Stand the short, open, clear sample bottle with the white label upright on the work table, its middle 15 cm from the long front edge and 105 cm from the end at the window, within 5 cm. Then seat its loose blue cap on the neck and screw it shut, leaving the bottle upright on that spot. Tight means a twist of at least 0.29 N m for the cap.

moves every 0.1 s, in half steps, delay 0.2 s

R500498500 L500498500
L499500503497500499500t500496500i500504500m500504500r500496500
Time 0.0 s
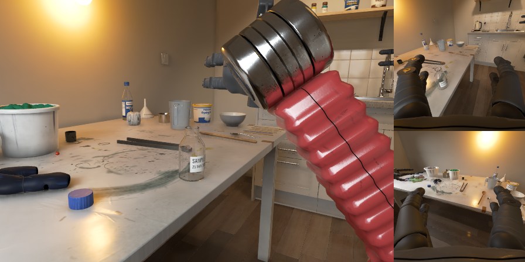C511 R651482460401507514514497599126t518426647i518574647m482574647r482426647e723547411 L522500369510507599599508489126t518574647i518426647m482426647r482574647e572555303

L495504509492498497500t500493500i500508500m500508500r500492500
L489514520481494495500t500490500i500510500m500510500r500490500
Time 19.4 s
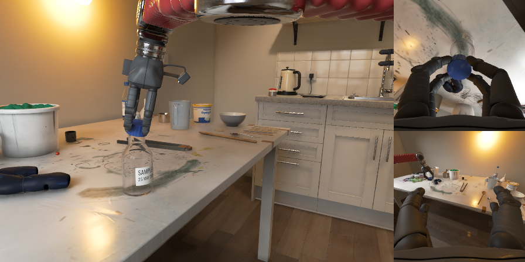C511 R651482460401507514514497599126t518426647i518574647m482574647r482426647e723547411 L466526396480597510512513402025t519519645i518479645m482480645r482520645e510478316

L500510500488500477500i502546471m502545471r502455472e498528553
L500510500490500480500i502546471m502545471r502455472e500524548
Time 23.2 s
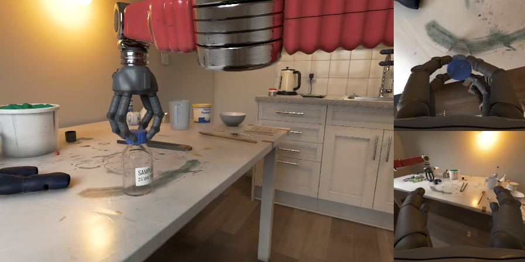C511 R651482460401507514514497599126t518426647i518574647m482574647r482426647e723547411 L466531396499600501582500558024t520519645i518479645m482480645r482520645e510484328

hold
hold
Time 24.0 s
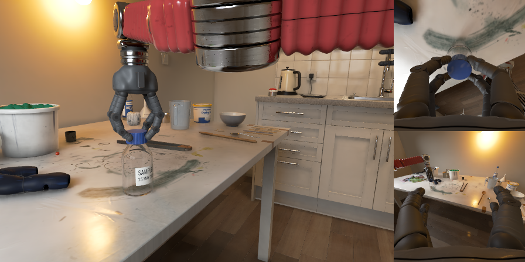C511 R651482460401507514514497599126t518426647i518574647m482574647r482426647e723547411 L466531396500600500589500546029t520522645i518477646m482479646r482523646e510484328

Lt500502499i500498499m500498499r500501499
L499500498500496500500t499506500i500494500m500493500r500506500
L499500498500472500500t499508502i500493501m500491501r500507501
L500498500500444500500t498507502r500508501
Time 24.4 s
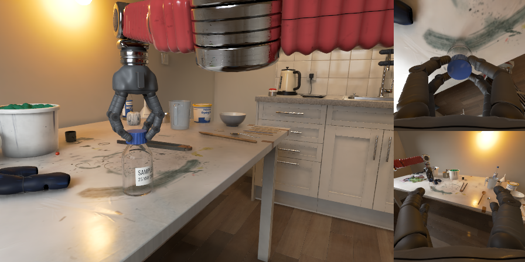C511 R651482460401507514514497599126t518426647i518574647m482574647r482426647e723547411 L466531396500600500589500546032t520524645i518476645m482477645r482524645e510484328

L502498499500418500500t499502501i500498501m500497501r500503501
L502498499500402500500
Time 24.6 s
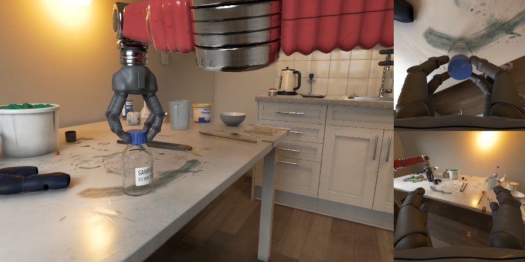C511 R651482460401507514514497599126t518426647i518574647m482574647r482426647e723547411 L465531396500600499578500563044t519530646i518470646m482471646r482530646e510485328

L501498497500394500500r500499500
L499496498501394502500
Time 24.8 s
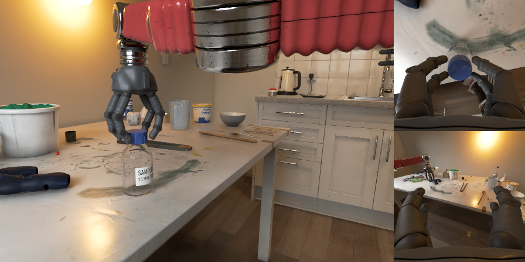C511 R651482460401507514514497599126t518426647i518574647m482574647r482426647e723547411 L466531396500600499559500581045t518530646i518470646m482470646r482531647e510485329

L500496500501394502500
L500498500500392500500
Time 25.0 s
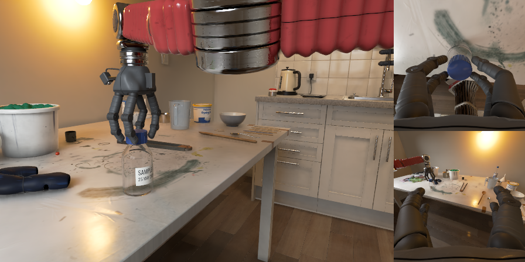C511 R651482460401507514514497599126t518426647i518574647m482574647r482426647e723547411 L466531396500600500524500597044t518530646i518470646m482470646r482530647e510485328

L502500499500394500500
L501498497500392500500
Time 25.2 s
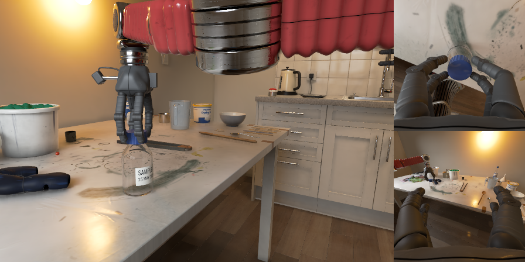C511 R651482460401507514514497599126t518426647i518574647m482574647r482426647e723547411 L466531396500600500485500599044t518530646i518470646m482470646r482530647e510485329

L499496498500394500500
L499498498500394500500
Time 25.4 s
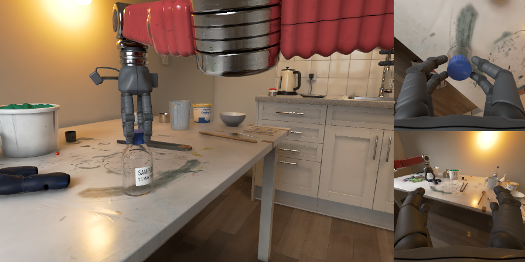C511 R651482460401507514514497599126t518426647i518574647m482574647r482426647e723547411 L466531396500600500449500586044t518530646i518470646m482470646r482530647e510486329

L500498500500410500500
L502498499500428500500
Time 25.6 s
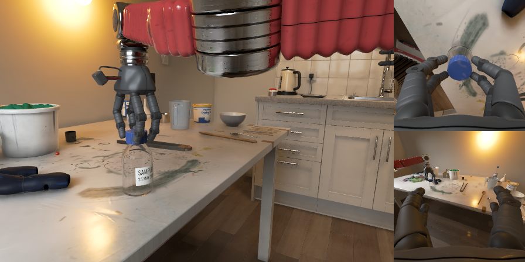C511 R651482460401507514514497599126t518426647i518574647m482574647r482426647e723547411 L466531396500600500415500552044t518530646i518470646m482470646r482530647e510486329

L502498499500456500500
hold
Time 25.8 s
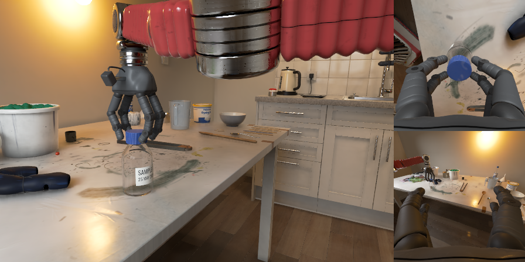C511 R651482460401507514514497599126t518426647i518574647m482574647r482426647e723547411 L466531396500600500404500527044t518530646i518470646m482470646r482530647e510486329

hold
hold
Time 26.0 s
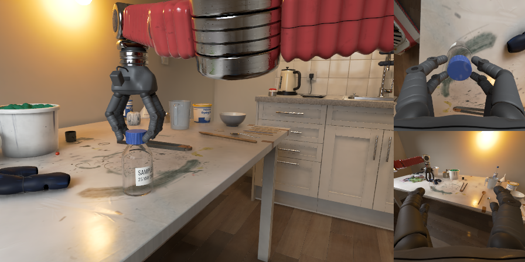C511 R651482460401507514514497599126t518426647i518574647m482574647r482426647e723547411 L466531396500600500402500519044t518530646i518470646m482470646r482530647e510486329

Lt500497500i500503500m500503500r500497500
Lt500495500i500505500m500505500r500495500
hold
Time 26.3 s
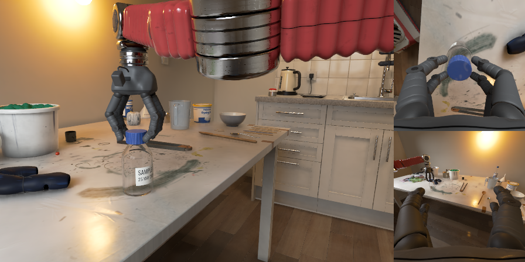C511 R651482460401507514514497599126t518426647i518574647m482574647r482426647e723547411 L466531396500600500402500520044t518530646i518470646m482470646r482530647e510486329

L499496498t500496500i500505500m500505500r500495500
Lt500496500i500505500m500505500r500495500
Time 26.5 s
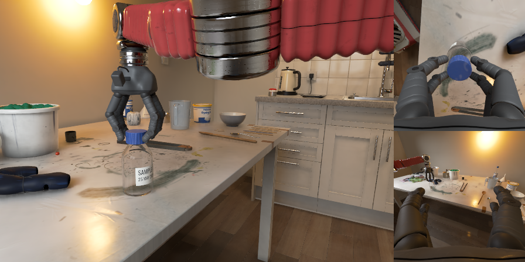C511 R651482460401507514514497599126t518426647i518574647m482574647r482426647e723547411 L466531396500600500402500520036t518526646i518474646m482474646r482526646e510486329

Lt500496500i500505500m500501500r500495500
Lt500501500i500505500r500499500
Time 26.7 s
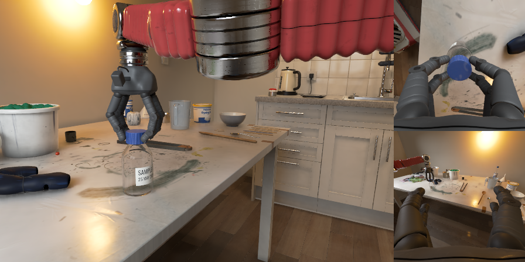C511 R651482460401507514514497599126t518426647i518574647m482574647r482426647e723547411 L466531396500600500402500520033t518524646i518476646m482475647r482525647e510486329

Lt500494498i500510497m500511497r500490497
Lt500479492i500529487m500532487r500471487
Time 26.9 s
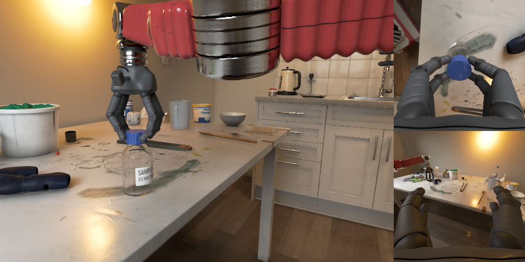C511 R651482460401507514514497599126t518426647i518574647m482574647r482426647e723547411 L466531396500600500402500520030t518523647i518477647m482475647r482523647e510486329

Lt500473488i500535481m500538481r500463481
L502502499i500534483
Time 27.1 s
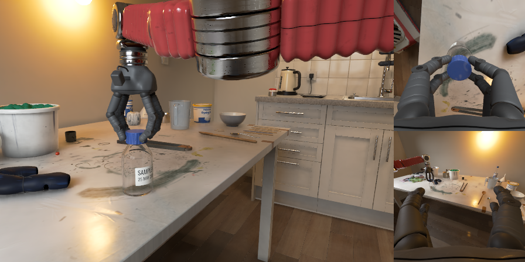C511 R651482460401507514514497599126t518426647i518574647m482574647r482426647e723547411 L466531396500600500402500520027t518522646i518479646m482477646r482523646e510486329

L502510499m500534483
L499518498t499476488i500535481m500536481r500463480
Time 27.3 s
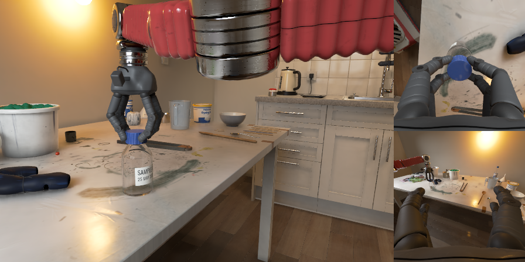C511 R651482460401507514514497599126t518426647i518574647m482574647r482426647e723547411 L466532396500600500402500520023t519520645i518480645m482479646r482521646e510486329

L499524498t499473486i500539477m500540477r500459476
L499526498500514500500t499470484i500543473m500544473r500456473
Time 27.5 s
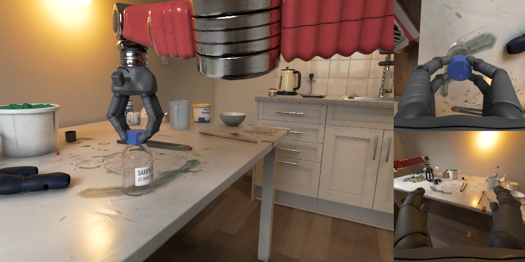C511 R651482460401507514514497599126t518426647i518574647m482574647r482426647e723547411 L466532396500600500402500520023t519519645i518480645m482479645r482521645e510486329

L500524500497540499500t499468482i500544471m500545471r500454471
L500524500497566499500t499468483i500544472
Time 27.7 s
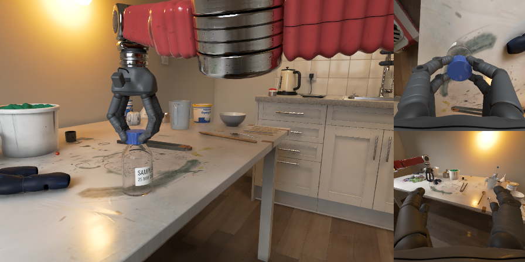C511 R651482460401507514514497599126t518426647i518574647m482574647r482426647e723547411 L466532396500600501403499523023t519519645i518481645m482479645r482521645e510486328

L500524500497586499500
L499524498498598501500
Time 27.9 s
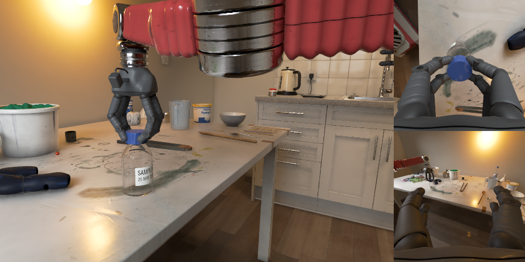C511 R651482460401507514514497599126t518426647i518574647m482574647r482426647e723547411 L466532396500600500407500538022t519519645i518481645m482480645r482521645e510486329

L500524500498602501500
L500524500498604501500
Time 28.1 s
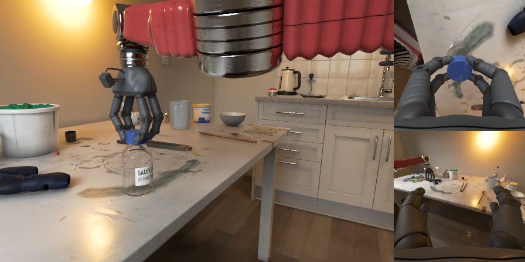C511 R651482460401507514514497599126t518426647i518574647m482574647r482426647e723547411 L466532396500600500424500565022t520519645i518481645m482480645r482521645e510486328

L500524500499602498500
L500524500499602498500
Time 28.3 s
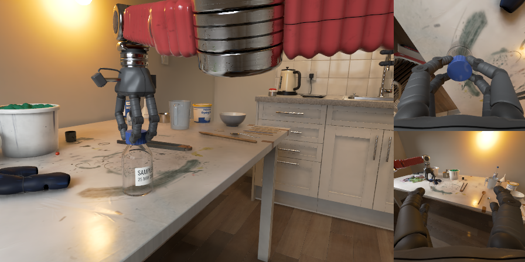C511 R651482460401507514514497599126t518426647i518574647m482574647r482426647e723547411 L466532396500600500453500588022t520519645i518481645m482480645r482521645e510486328

L500522500498602501500
L502522499498602501500
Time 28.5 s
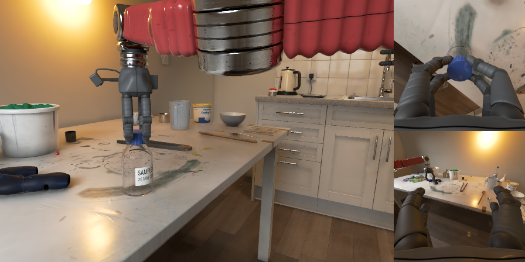C511 R651482460401507514514497599126t518426647i518574647m482574647r482426647e723547411 L466532396500600500487500599022t520519645i518481645m482480645r482521645e510486328

L502522499499604498500
L501522497499604498500
